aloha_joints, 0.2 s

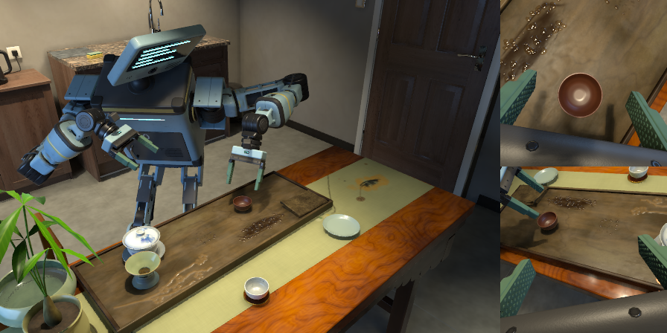R joints 97 17 -49 122 -113 72 16, 438 87 223, 21 84 -51, 97 -26 -3, 110. L joints 87 110 -55 140 -91 52 16, 387 396 107, 47 -17 -87, -35 -94 -1, 96. Torso joints 308. Camera 1523 505 799, -87 -6 -48, -7 100 0
[1.519, 1.915, -0.963, 2.443, -1.590, 0.910, 0.280, 0.87, 1.692, 0.296, -0.859, 2.134, -1.973, 1.259, 0.275, 1.00, 0.308]

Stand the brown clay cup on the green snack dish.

[1.505, 1.953, -1.022, 2.471, -1.582, 0.847, 0.219, 0.87, 1.694, 0.294, -0.858, 2.133, -1.972, 1.260, 0.277, 1.00, 0.307]
